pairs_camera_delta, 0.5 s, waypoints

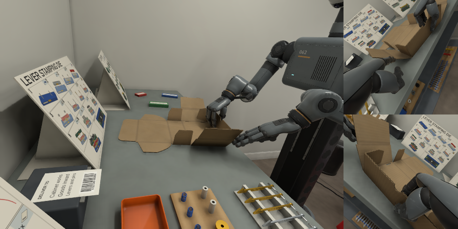R 204 49 837, -10 95 30, -91 4 -42, 0, tips 18 37 123, 24 52 125, 6 49 123, -12 44 120. L 324 125 617, -7 93 37, 98 14 -17, 48, tips 37 -81 91, 33 -140 100, 6 -153 102, -22 -147 94. Base. Camera 369, 11 -92 -38

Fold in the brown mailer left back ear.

R: position x=+1 y=+10 z=+6 rotation rx=+0.6 ry=+0.2 rz=-1.0 thumb thumb_x=+3 thumb_y=+29 thumb_z=-14 index index_x=-1 index_y=-19 index_z=-9 middle middle_x=+0 middle_y=-7 middle_z=-3 ring ring_x=+0 ring_y=-1 ring_z=+0 | L: position x=-11 y=-35 z=+27 rotation rx=-0.6 ry=+3.1 rz=+1.4 grip=+1 thumb thumb_x=+0 thumb_y=+0 thumb_z=+0 index index_x=+1 index_y=-3 index_z=-4 middle middle_x=+0 middle_y=-1 middle_z=-2 ring ring_x=+0 ring_y=-1 ring_z=-1 | base forward=+0 left=+0 turn_left=+0.0
